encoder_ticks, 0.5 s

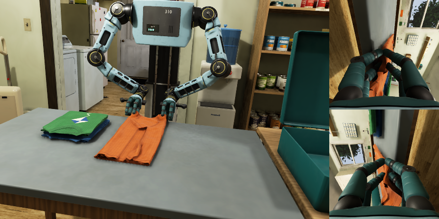R joints 22 27 -111 92 -58 -93 -58, 327 -96 25, 97 0 -24, -24 0 -97, 0, tips 19 -5 132, 19 8 133, -19 16 131, -19 -3 131. L joints 23 25 -112 91 -57 -94 -58, 331 85 26, 97 0 -23, 23 0 97, 0, tips 19 4 132, 19 -10 132, -19 -9 133, -19 9 133. Torso joints 807. Base. Camera 1447 208 413, -95 -11 -30, -14 99 6
2300,2360,786,3094,1383,988,1392,0,19,-5,132,19,8,133,-19,16,131,-19,-3,131,2313,2337,777,3079,1396,983,1393,0,19,4,132,19,-10,132,-19,-9,133,-19,9,133,807,0,0,2048

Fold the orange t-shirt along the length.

2308,2358,777,3093,1392,983,1394,0,19,26,110,19,-36,94,-19,-26,101,-19,38,94,2313,2338,778,3080,1400,987,1393,0,19,-28,109,19,35,95,-19,36,95,-19,-35,95,807,0,0,2048
